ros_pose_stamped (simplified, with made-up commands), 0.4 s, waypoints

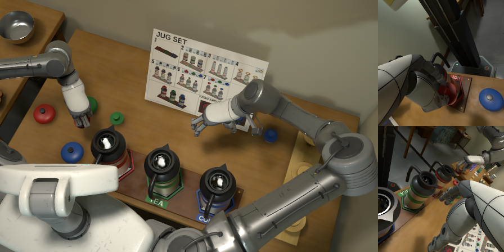R 510 -124 297, 0 1 -100, -38 92 1, 96, tips 9 -5 134, 26 107 136, 7 107 136, -11 44 72. L 397 298 240, 1 1 -100, 64 77 1, 16, tips 16 -35 134, 25 -67 136, 6 -66 135, -11 -47 60. Base. Camera -18 -285 1528, 38 18 -91, 42 -91 0
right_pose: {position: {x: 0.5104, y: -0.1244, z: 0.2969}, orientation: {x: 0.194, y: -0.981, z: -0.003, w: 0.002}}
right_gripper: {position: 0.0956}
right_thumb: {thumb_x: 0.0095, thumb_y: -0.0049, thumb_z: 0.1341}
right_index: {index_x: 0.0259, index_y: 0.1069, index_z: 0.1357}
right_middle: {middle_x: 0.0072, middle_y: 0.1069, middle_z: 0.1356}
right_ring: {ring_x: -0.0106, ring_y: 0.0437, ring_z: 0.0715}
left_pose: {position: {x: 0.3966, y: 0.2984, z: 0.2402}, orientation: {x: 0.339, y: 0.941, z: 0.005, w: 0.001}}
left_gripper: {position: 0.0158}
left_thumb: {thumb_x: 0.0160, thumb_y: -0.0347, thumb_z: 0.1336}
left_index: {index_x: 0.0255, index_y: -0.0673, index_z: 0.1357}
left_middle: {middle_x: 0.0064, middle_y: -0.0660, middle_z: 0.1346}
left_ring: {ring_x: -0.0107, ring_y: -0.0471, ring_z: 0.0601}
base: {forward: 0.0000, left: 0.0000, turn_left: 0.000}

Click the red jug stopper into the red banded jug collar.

right_pose: {position: {x: 0.5802, y: -0.1888, z: 0.3068}, orientation: {x: 0.104, y: -0.995, z: 0.001, w: -0.001}}
right_gripper: {position: 0.0959}
right_thumb: {thumb_x: 0.0093, thumb_y: -0.0049, thumb_z: 0.1340}
right_index: {index_x: 0.0261, index_y: 0.1063, index_z: 0.1357}
right_middle: {middle_x: 0.0071, middle_y: 0.1073, middle_z: 0.1356}
right_ring: {ring_x: -0.0106, ring_y: 0.0437, ring_z: 0.0708}
left_pose: {position: {x: 0.3771, y: 0.2308, z: 0.2950}, orientation: {x: 0.393, y: 0.920, z: -0.001, w: 0.000}}
left_gripper: {position: 0.0011}
left_thumb: {thumb_x: 0.0159, thumb_y: -0.0471, thumb_z: 0.1305}
left_index: {index_x: 0.0239, index_y: -0.0591, index_z: 0.1334}
left_middle: {middle_x: 0.0063, middle_y: -0.0622, middle_z: 0.1335}
left_ring: {ring_x: -0.0107, ring_y: -0.0472, ring_z: 0.0602}
base: {forward: -0.0001, left: 0.0001, turn_left: 0.000}
